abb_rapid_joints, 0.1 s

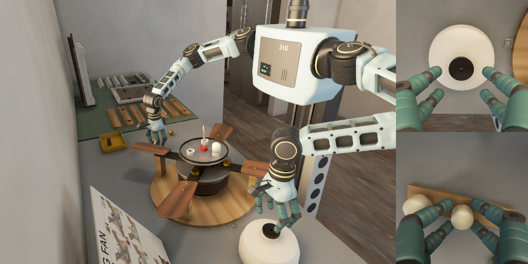R joints 61 60 -93 81 -101 60 -79, 461 -375 21, 0 0 -100, 24 -97 0, 22, tips 19 -19 131, 19 19 131, -19 19 131, -19 -19 131. L joints 66 82 -91 125 -108 71 -46, 352 321 126, 0 0 -100, -1 -100 0, 54, tips 19 35 131, 19 -35 131, -19 -35 131, -19 35 131. Torso joints 802. Base. Camera 744 684 631, -38 -80 -46, -90 43 -1
T_ROB_R: MoveAbsJ [61.0,59.9,-93.1,81.3,-101.3,60.0,-79.4], vmax, fine, tool0;
T_ROB_R: g_MoveTo 22.2;
T_ROB_R: Set_thumb [18.5,-19.2,131.1];
T_ROB_R: Set_index [18.6,19.2,131.0];
T_ROB_R: Set_middle [-18.6,19.3,131.2];
T_ROB_R: Set_ring [-18.6,-19.3,131.2];
T_ROB_L: MoveAbsJ [66.3,82.4,-91.5,124.5,-107.6,71.4,-45.7], vmax, fine, tool0;
T_ROB_L: g_MoveTo 53.8;
T_ROB_L: Set_thumb [18.5,35.1,131.4];
T_ROB_L: Set_index [18.6,-34.9,131.2];
T_ROB_L: Set_middle [-18.6,-34.5,131.1];
T_ROB_L: Set_ring [-18.6,35.1,130.7];
Set_torso [802.3];
Set_base [0.0,0.0,0.0];

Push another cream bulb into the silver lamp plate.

T_ROB_R: MoveAbsJ [60.9,59.9,-93.1,81.2,-101.4,59.9,-79.4], vmax, fine, tool0;
T_ROB_R: g_MoveTo 16.4;
T_ROB_R: Set_thumb [18.5,-14.2,131.1];
T_ROB_R: Set_index [18.6,14.2,131.0];
T_ROB_R: Set_middle [-18.6,14.3,131.2];
T_ROB_R: Set_ring [-18.6,-14.3,131.2];
T_ROB_L: g_MoveTo 53.7;
T_ROB_L: Set_index [18.6,-35.1,131.2];
T_ROB_L: Set_middle [-18.6,-34.8,131.2];
T_ROB_L: Set_ring [-18.6,35.2,130.3];
Set_base [0.1,-0.2,0.0];
